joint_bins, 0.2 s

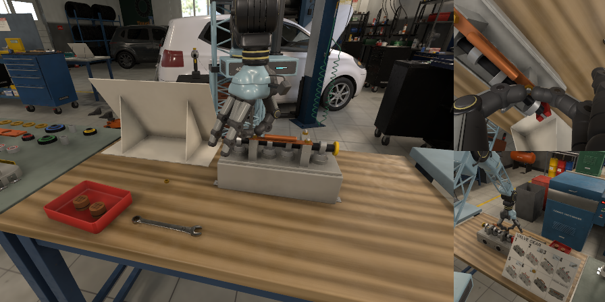R joints 13 38 -1 102 4 41 53, 714 -147 161, 0 3 -100, 35 -94 -3, 6, tips 0 -16 158, 30 104 173, 0 13 159, -30 105 172. Torso joints 578. Base. Camera 1221 -312 394, -87 16 -47, 18 98 0

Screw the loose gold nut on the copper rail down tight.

120 129 118 128 137 129 158 0 128 128 128 128 127 128 128 128 128 128 127 128 128 128 128 128
